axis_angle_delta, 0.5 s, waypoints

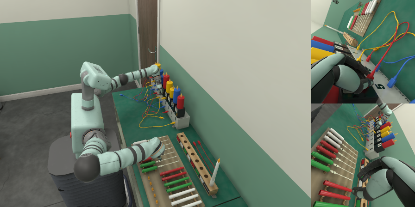R 381 -332 239, 18 -9 -98, 43 90 0, 21, tips 13 22 104, 20 56 105, 6 56 105. L 636 366 135, 25 -3 -97, 10 99 0, 5, tips 16 -31 104, 21 -49 106, 6 -48 105. Base. Camera 143 -944 1076, 26 76 -60, 95 -32 0

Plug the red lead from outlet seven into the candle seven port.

right position: 0.0 0.0 0.0; thumb: 0.0 0.0 0.0; index: 0.0 0.1 0.0; middle: 0.0 0.0 0.0
left position: -0.1 0.0 0.1; rotation: -0.22 -0.94 0.27 0.2; gripper: 0.8; thumb: 0.0 0.1 0.0; index: 0.0 -0.2 0.0; middle: 0.0 -0.2 0.0
base: 0.0 0.0 0.0
